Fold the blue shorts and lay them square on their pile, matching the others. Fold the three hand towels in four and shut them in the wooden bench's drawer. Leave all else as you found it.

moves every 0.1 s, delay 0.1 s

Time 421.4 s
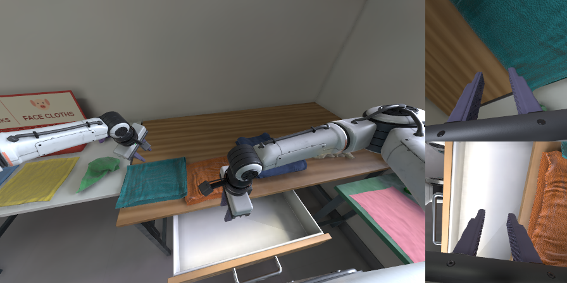C541 R510624300491600502479496598039e587542308 L425620361492591540460533415044e397538271 E488542

R457503513501500504500 L502506505498517507500
R456503513501500504500e465505507 L502506505498516507500
R456503513501500504500e466502506 L503507504497516506500
R456504513501500503500 L503507504497516506500
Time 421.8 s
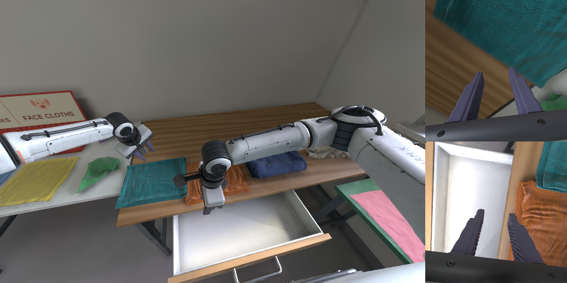C542 R491625305486599503480494598042e571544311 L426622363492592539436525427044e400539273 E488542

R456504511500500503500 L502506504498516506500
R456504511501500503503 L502506504499515506500e506501504
R456505511501500504500 L502506504498515506500e508501505
R456505511501500504500 L502506504498515506500e508501505
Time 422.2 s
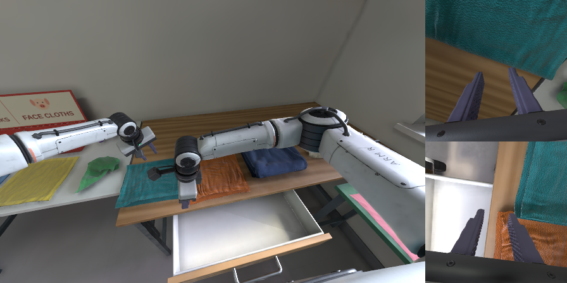C542 R471627311483598504480493598042e555547311 L428625365493593537419516444044e403540275 E488542

R456505511501500503500 L502507504498515506500
R456505511501500503500 L503507504498515506500
R456505511501500504500 L502507503498515506500
R457504511501500504500 L502506503498515506500
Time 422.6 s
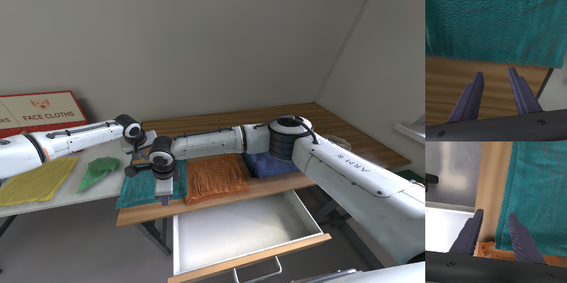C542 R452629315478598504480492598045e539551307 L428629367493593536407507464044e406542277 E488542

R466503509 L502504503499512504500
R477502507501500502500 L501503502499508503500
R489501504 L501502501
hold
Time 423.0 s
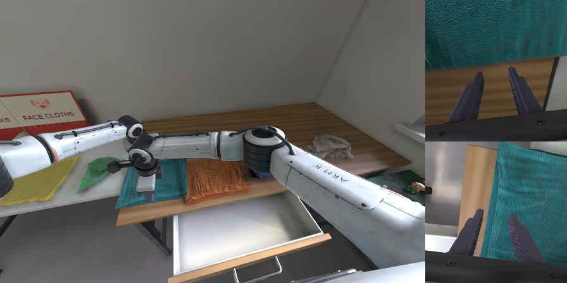C541 R439630319475597504480491598045e529552302 L429630368493593535402500479044e408543278 E488542

L500500500500500500500
R500500500
hold
R500501500 L499501500
R500505500 L499504500
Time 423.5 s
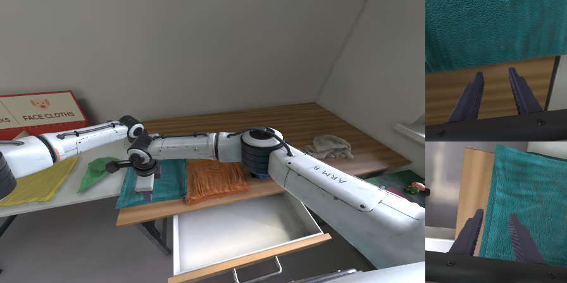C542 R439630319475597505480490598045e529552302 L429631368493593535402500479044e408544278 E488542

R500510500 L500509500
R500515499 L501514500
R500519499501500500500 L500517499
R500521499 L500519499
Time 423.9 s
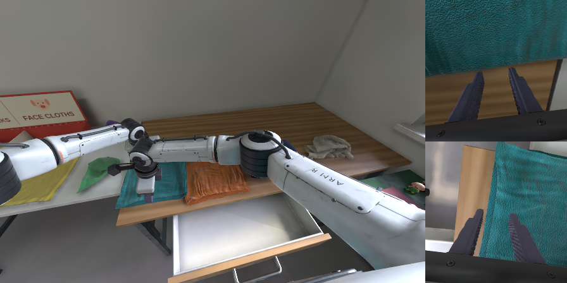C542 R439635319475597505480490598045e528556301 L429635368493593535402500479044e409547278 E488542

R500520499e498508496 L500519499
R500516499e498505497 L500515499
R500511500 L500509500
L500505499
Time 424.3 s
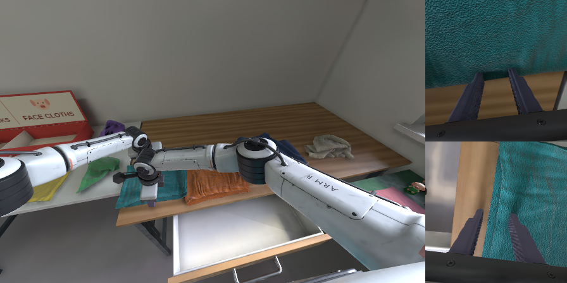C542 R439643318475597506480489597045e527558299 L429642367493593535402500479044e411550278 E488542

R500503500
L499504499500500500500
hold
hold
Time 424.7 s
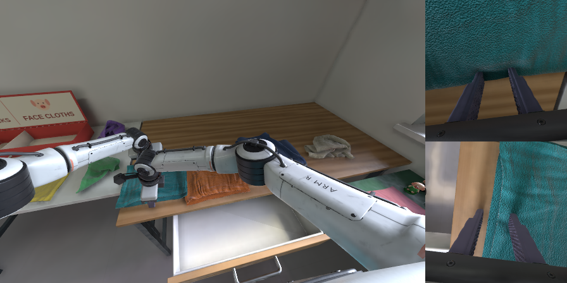C541 R439643319475597506480489597045e526559300 L429642368493593536402500479043e410550278 E488542

R500503501500500500493 L500504499499500500494
R500503503500500500487 L500504499499500500490
R500503504
R499503506500501500481 L500504499499500500490
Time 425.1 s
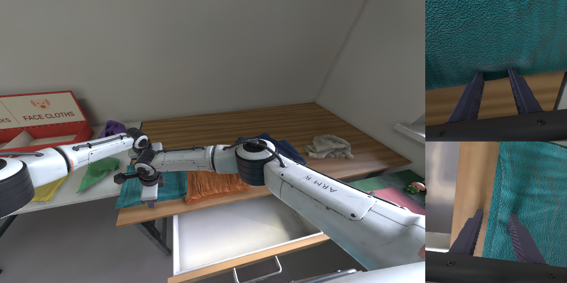C541 R439643320475597506480489597032e526559300 L429642368492593536402500479034e411550278 E488542

R499503503500500500500 L500504499499500500492
R500503503500500500494 L499503499500499500490
R500503504 L499503499500499500490
R500503504500500500493
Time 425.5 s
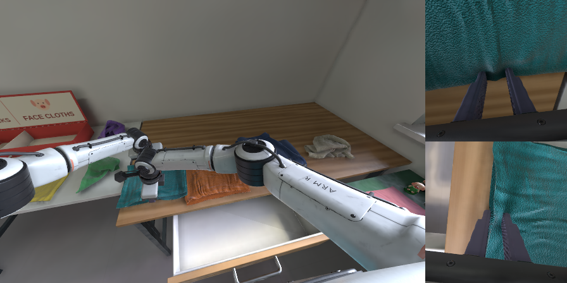C541 R438643321474596506481489597020e526559299 L429642368492593536402500479034e410550278 E488542

R500503504
R500504504499500499495 L500503500499500500490
R500504504 L500504500499500500490
R501504504 L500504500500500499494
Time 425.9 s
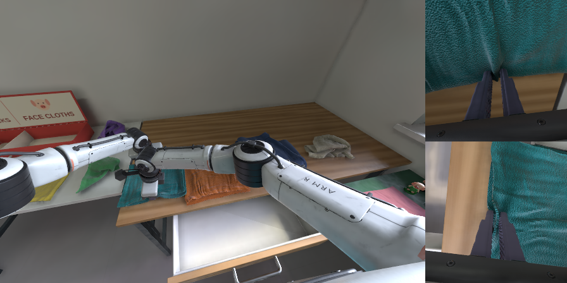C541 R438643322475597506480489597011e524559299 L429642368492593535402500479015e411550279 E488542

hold
R501504502500500500495 L499504499499500500493
R501504502500500500495
L499504500499500500495
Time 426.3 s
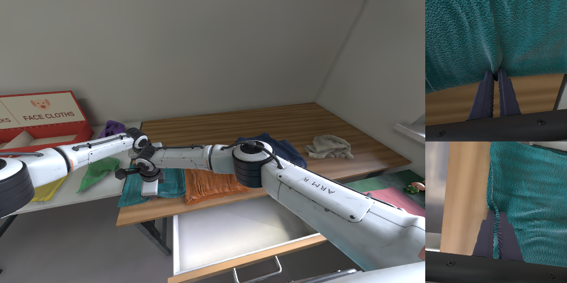C541 R437643323474596506480489597008e524559299 L429642368492593536402500479009e410550279 E488542

L499504500500500500495
hold
L499504499499500500500
hold
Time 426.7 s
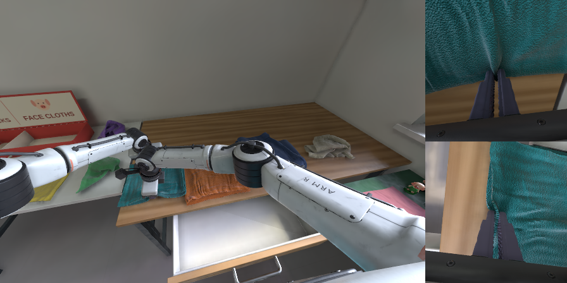C541 R437643323474596506480489597008e525559299 L429642368492593536402500479007e410550279 E488542

hold
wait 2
R502501501 L500500499
R502496501 L499496499e499493501
R502492502 L499491500
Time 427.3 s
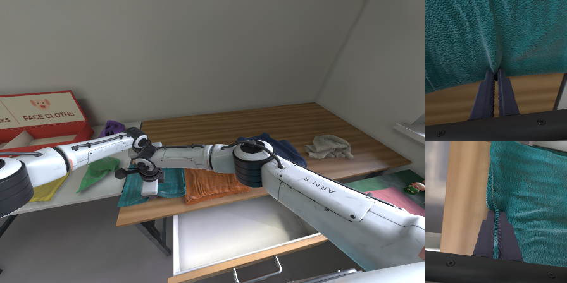C541 R438642323474596506480489597007e525558299 L429641367492593535402500479007e410549278 E488542

R501487501 L500486500
R500483500 L500483500
R500482500 L500483500
R500484499 L500484500
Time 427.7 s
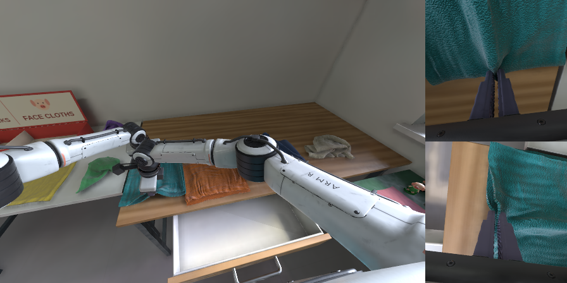C542 R438635323475597506481489597006e526555300 L429634367492593535402500479007e408545278 E488542

R500487500 L500487500
R500493500 L500491501
hold
R500500500
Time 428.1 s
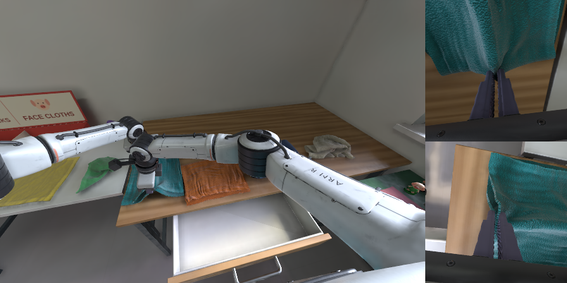C542 R438632323475597505481489597006e527553301 L429631367492593535402500479007e407543278 E488542

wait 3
L500501500
hold
L500501500
hold
hold
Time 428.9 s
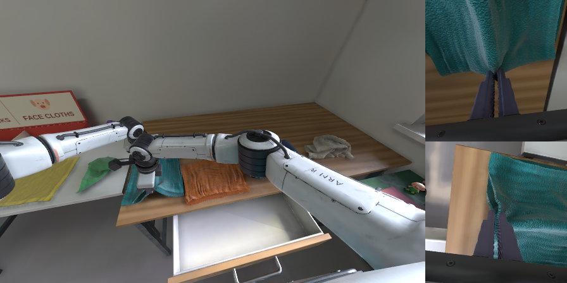C542 R438632323475597506481489597006e527553301 L429631367492593535402500479007e408544278 E488542

hold
R501491500 L500491499
R501480500500499500500 L500481499499499499500
R502470500500498500500e505481507 L500471499499498499500
R502465499499498500500 L501466499498498499500
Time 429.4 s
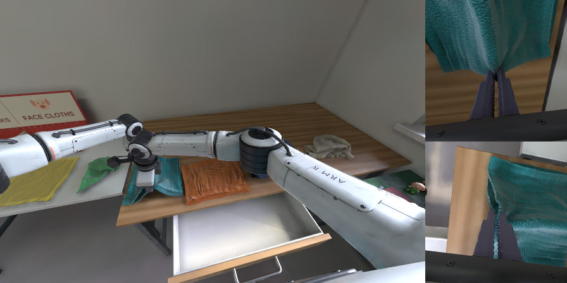C542 R438626323474597505480489597006e528549303 L429626367493594534402500478007e406540277 E488542

R503462499499498500500 L500463499498498499500
R504463499499497500500 L500464499498498499500e500479499
R507467499500495500500 L501468497498495499500e502479501
R512472497500492499500 L502473495497492499500
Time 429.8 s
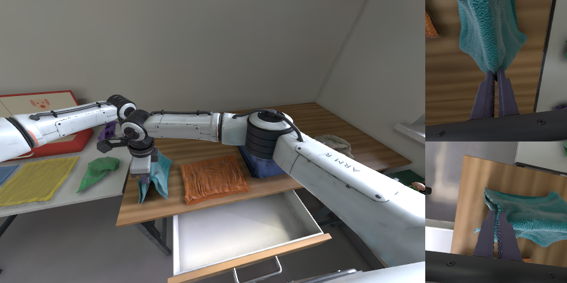C542 R440608322474596503475490596006e532541306 L429608366493595531404501473007e406531277 E488542

R518480496500488498500 L502480491497488498500
R521487494500484499500 L503486487497484498500
R526491493501483499500 L505490482497483499500
R531492492501483498490 L508491479497483499500
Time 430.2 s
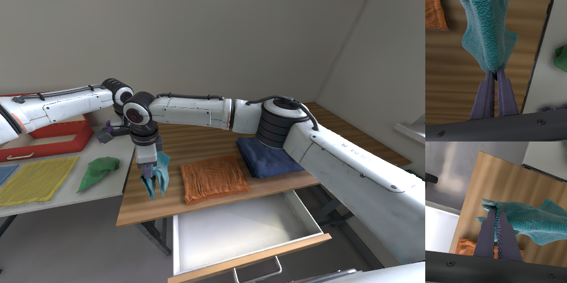C542 R448602320475597499457490590005e541538309 L430602362490596526410502456007e406527277 E488542

R534493491501483498500 L510494475497483499500
R535495490501483498500e531495506 L511495473497483499500
R536496489500484498500e531494505 L512496471497483499500
R537497489500483498500 L513497469497482499500e498491497
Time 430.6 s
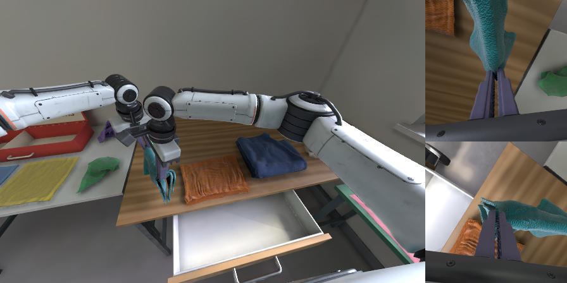C542 R463599316478597496436489576004e554536312 L435599351485597519424501435007e404524275 E488542

R535498489501483498500 L513499468496482499500e500490498
R534499489501483498500 L514499469496483499500
R533501488501483498500 L516500468497483498500
R531500488501484498500 L517500467498483498500
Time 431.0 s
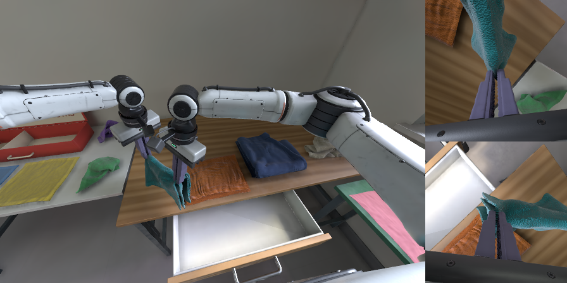C542 R478598311482598492419489557004e567536312 L441598337483598510443499418006e403520274 E488542

R530500488501485499500 L519501467498484498500
R529501488501486499500 L520501467498485498500
R528502488501487499500 L520501467499486498500e500495499
R526502487501487500500 L520502466499487499500e501494499
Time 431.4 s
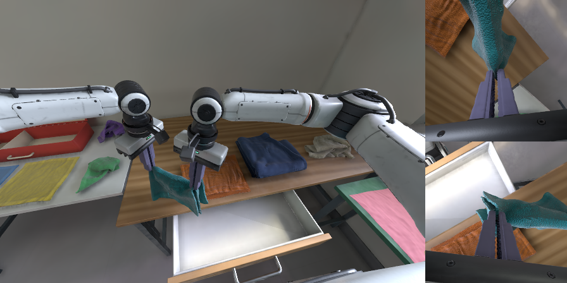C542 R491598306484598491408489538004e578536310 L449599322484599505463499407006e402519273 E488542

R525503487501487500500 L521503466499487499500e503497501
R525504487500488499500 L522504467498487498500e503500502
R524504487500488499500 L521504468498488498500e503499502
R523504487501487500500 L521505467498488498500e503499502
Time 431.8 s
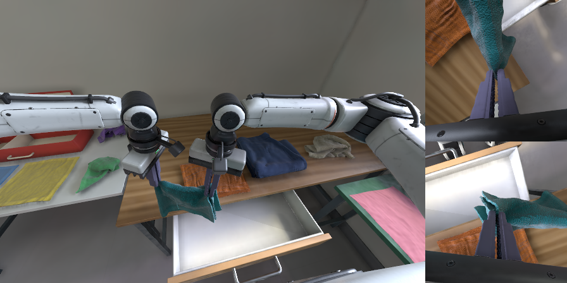C542 R502600300486599489403489520004e588537308 L458600308485599501481498402006e403518273 E488542

R522505487501487500500 L521505467499487498500e505500503
R522506487501487499500 L522506467499486498500e507500504
R521508487501487499500 L521508467498486498500
R521510486501486500500 L520509468498485498500
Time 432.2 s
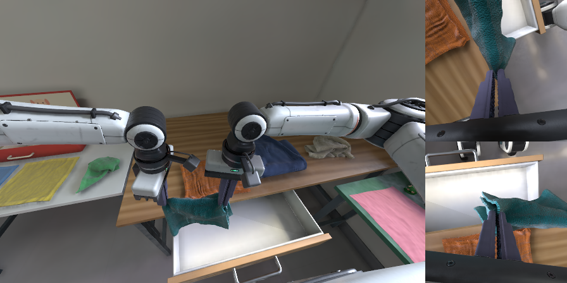C542 R512602295489599489401489501004e596539304 L468602293488599497500497400006e406517275 E488542

R520512485501485500500 L519512469499485498500
R518515486502486499500 L517515471499486498500
R513523488501491499500 L513523477499491499500
R508531489 L508531483
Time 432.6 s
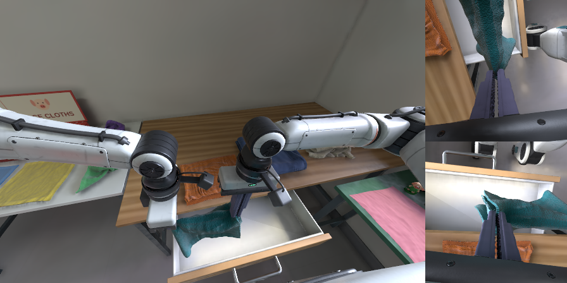C541 R520608289491599489402489481004e601542301 L475608280492599494520496402006e410521278 E488542

R505536491 L505536487e510518508
R503535492 L504535490e509518507
R502528493 L503528493e507516505
R502519495 L502519495e502513502
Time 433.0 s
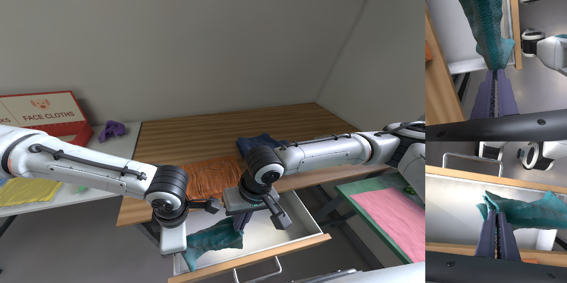C542 R522624284492599488403489480004e602550299 L478624275491599493521495402006e414530281 E488542

R501510498e501505499 L501510497e501506500
Re501499500
hold
R500500499
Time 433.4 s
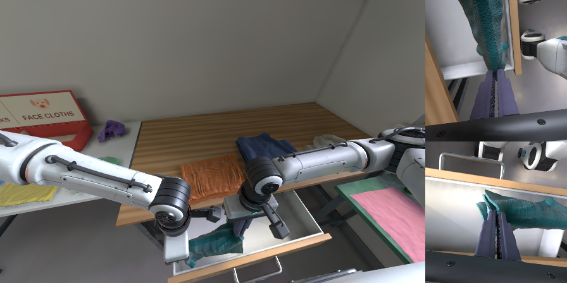C541 R522627284491599489403489480004e602551299 L478627274492599493521495402006e414531281 E488542

hold
hold
L499499501500499500500
R500499500
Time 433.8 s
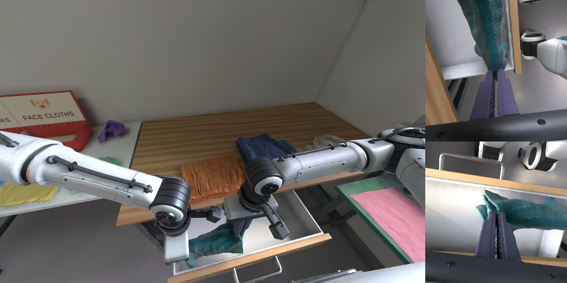C542 R522627283491599489403489480004e602551299 L478627274492599493521495402006e414531281 E488542

hold
L500499500
hold
hold
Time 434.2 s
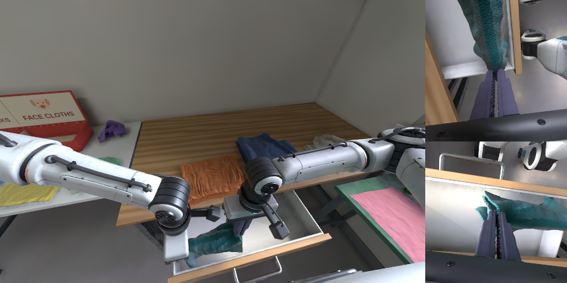C542 R522627283491599489403489480004e602550299 L478627274492599493521495402006e414531281 E488542

hold
hold
hold
hold
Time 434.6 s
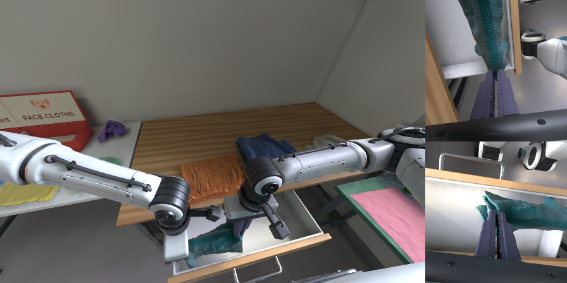C542 R522627283491599489403489480004e602550299 L478627274492599493521495402006e414531281 E488542

hold
hold
hold
hold
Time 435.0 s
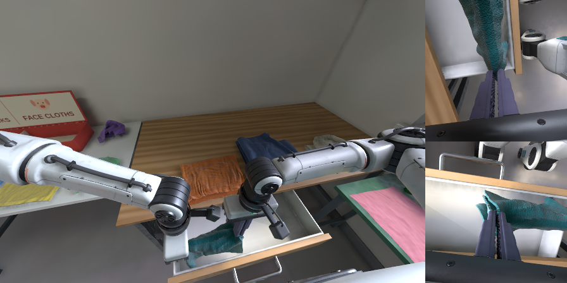C542 R522627283491599489403489480004e602550299 L478627274492599493521495402006e414531281 E488542

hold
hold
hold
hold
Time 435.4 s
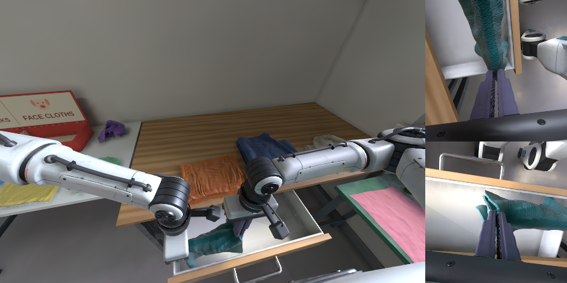C542 R522627283491599489403489480004e602550299 L478627274492599493521495402006e414531281 E488542

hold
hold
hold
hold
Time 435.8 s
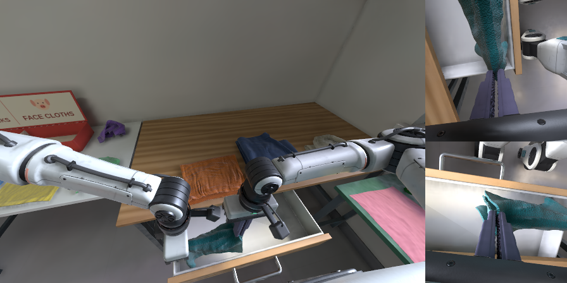C542 R522627283491599489403489480004e602550299 L478627274492599493521495402006e414531281 E488542

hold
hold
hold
R501504497 L501504497499500499500
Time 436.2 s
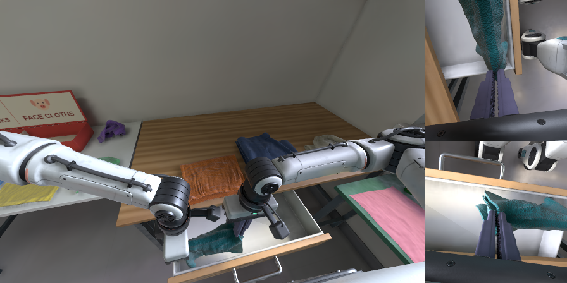C542 R522627283491599489403489480004e602550299 L478627274492599493521495402006e414531281 E488542

R502508494499500500500 L501508494497500499500
R502512491 L502512491496499499500
R502515490498500499500 L502515488496499499500
R502517489498500499500 L502517489496500499500
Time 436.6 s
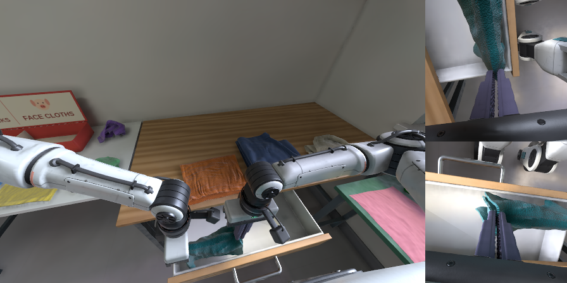C542 R523631280492599487403489480004e602553298 L479631271493599489521491403006e414535281 E488542

R502518492498500499500 L502518491496500499500
R502519495 L501519495497500499500
R501519498 L500519498
R500517503502500501500 L499517503502500500500
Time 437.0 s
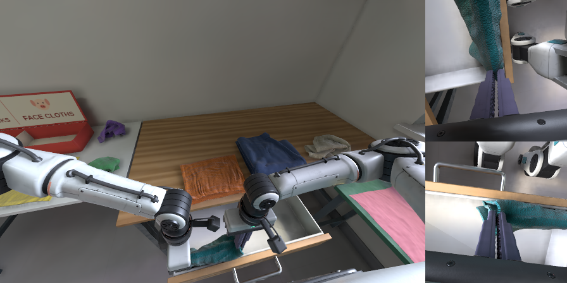C542 R524639277493599485402490481004e602558297 L479639268494599484521486403006e415541281 E488542

R498513509505500501500 L498514509505499501500
R497508515506500501500 L497509515505499501500
R496505519505499501500 L496504519505500501500e501496501
R495504521506499501500 L495503521506500501500e504493502
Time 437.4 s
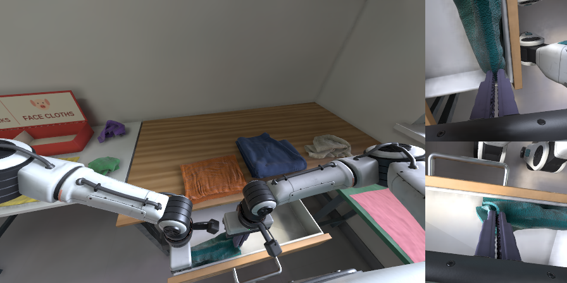C542 R523644282491599491403490480004e601559297 L478644273494599490521492403006e416542282 E488542

R495504521507500501500 L495505521507500502500e502498501
R496506521507500502500 L496506521507500502500e502500501
R496507521507500502500 L496506521507500501500
R497508520508500501500 L496508520508500501500
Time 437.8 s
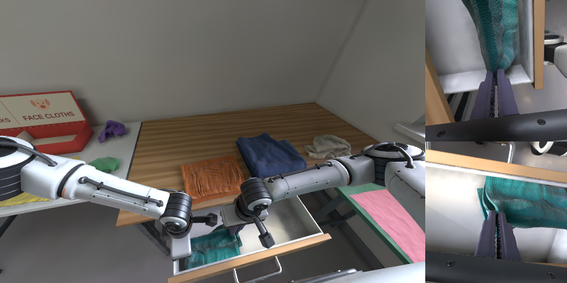C541 R521647291489599500403489479004e601560297 L476646282491600500521502402006e417542282 E488542

R496508520508500501500 L495509520508500502500
R496510519507499502500 L496510518507500502500
R496512518507499502500 L496511518507500502500
R496513517507500501500 L496513517507500501500
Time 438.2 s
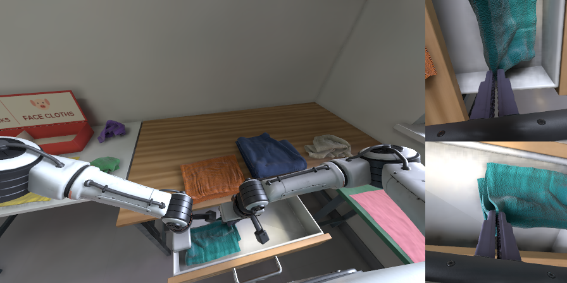C542 R519651300487599511403489478004e599562297 L475650290489599510521512403006e419544283 E488542

R497513515507500501500 L496514516507500501500
R497514515507500502500 L497514515506500501500
R497515514506500502500 L497515514506500502500
R498516512505500501500 L498516512506500501500
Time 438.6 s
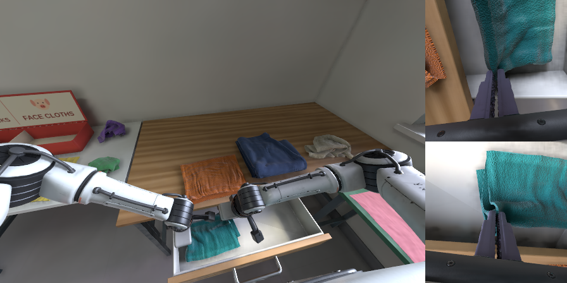C542 R518657307485597521403490477004e598566296 L473657297487597519521522405006e421548283 E488542

R498516510505500501500 L498516510505500501500
R498513507 L498513508504500501500e499516496
R499509505502500500500 L499509505e496515495
R500505503 L499505502
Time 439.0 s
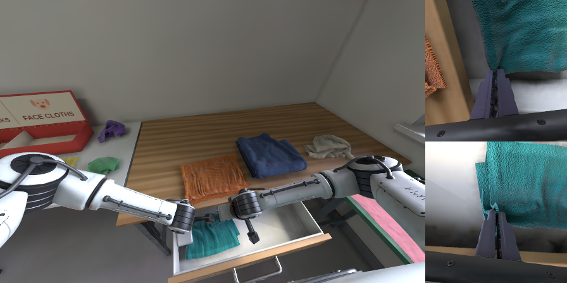C542 R517663310484595526403490477004e596569295 L472663301486596525520528406006e421555281 E488542

R500501501501499500500 L499501501501500500500
hold
hold
R500496500 L500496500
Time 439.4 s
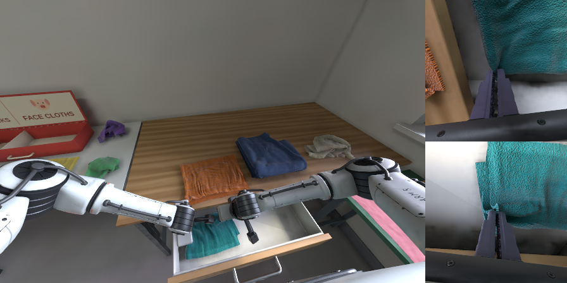C542 R517664311483595527403490476004e596569295 L472664301486595526520529406006e421555281 E488542

R500492500 L500492499501500500500
R500488500501500500500 L500488499
R501486499 L500485499502500501500
R501484499501500500500 L500484499502500501500
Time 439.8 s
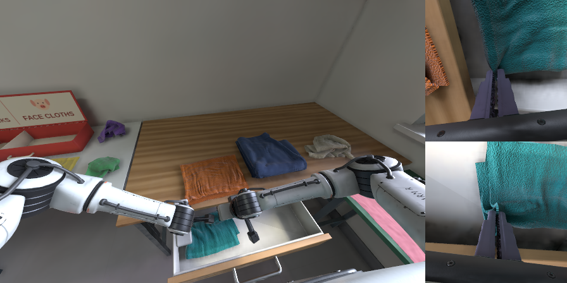C542 R517660311483595527403490476004e598567296 L472660301486595527520530407006e420552281 E488542

R500484499501500500500 L500484500502500501500
R500484500502500500500e501491504 L500484500
R500484500502500500500e502492503 L500484499502500501500
R500485500503500500500e503495501 L500486499503500501500
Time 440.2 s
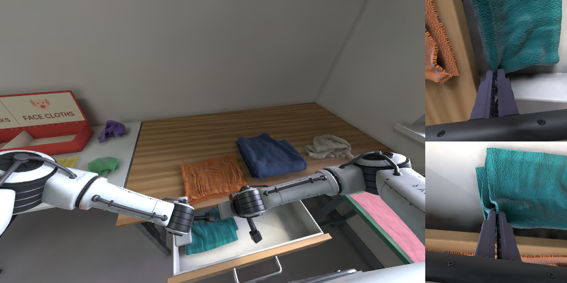C542 R517653310483594529403490476004e599564297 L472652301485594530520532407006e419548282 E488542

R500489501504500501500 L500489501504500501500
R500498505506500501500 L499498504506500501500
R499507507508500501500 L498507507508500502500
R498512509509500502500 L498513508508500502500
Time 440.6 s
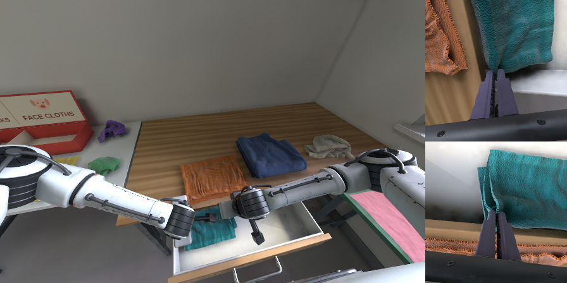C541 R517650311482592535404491475004e599565296 L472650302484592536519539410006e420549282 E488542

R497513511509500502500 L498514508508500502500
R497514512508500502500 L499514508508500501500
R498514512508500502500 L499514508508500501500
R499515507507500501500 L499513507507500501500e500523493
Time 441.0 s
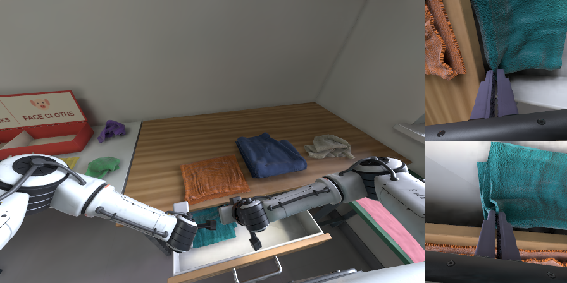C542 R516656315480587546404491475004e599570293 L471656305481586547518550415006e423555282 E488542

R498514506507500501500 L498513507507500502500e496529489
R498514506507500502500 L497514507507500502500e497526489
R499513507506500502500 L498513507507500501500e501520492
R500510505505500501500 L499510505505500501500e501515494
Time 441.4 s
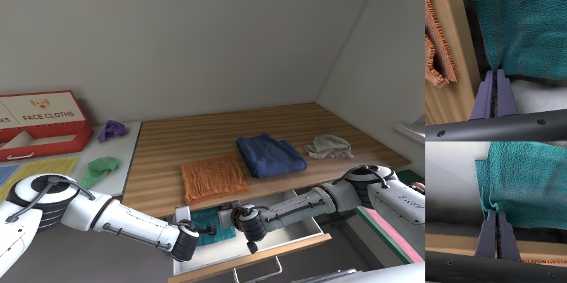C542 R515662318478581554404491474004e597575291 L471662308479581555517558421006e423566278 E488542

R499507503504500500500 L499507504503500501500e500511495
R500504502 L499504502
L500502500501500500500
L500500500
